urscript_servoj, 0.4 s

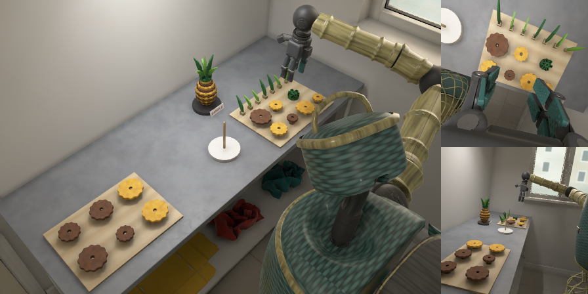R joints 127 77 67 102 -81 -97 16, 657 -563 1031, 8 2 -100, 12 -99 -1, 64. Torso joints 533. Base. Camera -132 499 1997, 51 -45 -73, -66 -75 -1
servoj([2.2154, 1.3497, 1.1779, 1.7723, -1.4065, -1.7002, 0.2865])
rq_move(110)
set_torso([0.533])
set_base([0.000, 0.000, 0.0000])

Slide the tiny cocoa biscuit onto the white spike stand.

servoj([2.2107, 1.4628, 1.1801, 1.8571, -1.4315, -1.5438, 0.0155])
set_base([0.000, 0.000, -0.0002])
